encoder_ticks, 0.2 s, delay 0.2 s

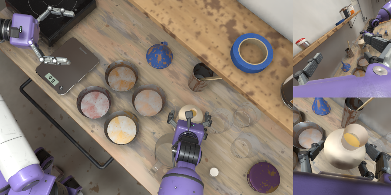R joints 121 110 -98 115 -80 34 0, 625 -325 995, 59 33 -74, 48 -88 0, 109. L joints 62 68 19 143 -100 57 11, 482 73 1276, 62 -78 -7, -76 -57 -31, 128. Torso joints 369. Camera 261 -382 2148, 26 18 -95, 68 -73 4
3424,3305,938,3361,1140,2437,2048,109,2758,2821,2265,3679,910,2701,2171,128,369

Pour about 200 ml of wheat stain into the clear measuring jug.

3423,3305,938,3362,1140,2437,2047,68,2758,2820,2265,3679,911,2701,2171,128,369
